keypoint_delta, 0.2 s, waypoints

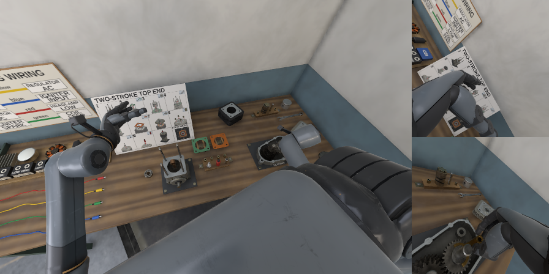R 415 650 392, -2 100 1, 72 1 69, 20, tips 16 28 124, 25 65 125, 6 64 124, -13 42 58. L -240 382 367, 63 10 77, 74 -40 -55, 96, tips 17 13 122, 29 -106 123, 6 -107 125, -18 -107 121. Base. Camera 739, 0 83 55, 100 0 0

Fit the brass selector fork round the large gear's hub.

R500500500496500496504500504t500497500i501503500m500503500r500498505 B500500500
